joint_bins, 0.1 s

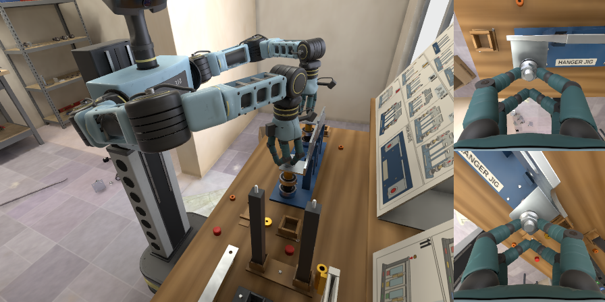R joints 105 17 -99 84 -75 87 -72, 486 -21 145, 0 0 -100, 74 -67 0, 18, tips 18 -17 130, 19 17 131, -19 6 126, -19 -5 126. L joints 101 61 -93 100 -84 95 -53, 482 293 146, 0 0 -100, -4 -100 0, 18, tips 19 16 130, 19 -18 131, -19 -5 126, -19 5 126. Torso joints 619. Base. Camera 616 -557 543, -42 73 -55, 89 44 -10

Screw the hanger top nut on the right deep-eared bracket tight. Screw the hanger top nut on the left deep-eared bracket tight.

129 126 126 126 131 126 171 7 128 126 129 128 129 129 128 129 129 128 127 129 128 129 127 125 128 127 82 7 128 130 129 128 125 129 128 126 129 128 130 129 128 128 128 128
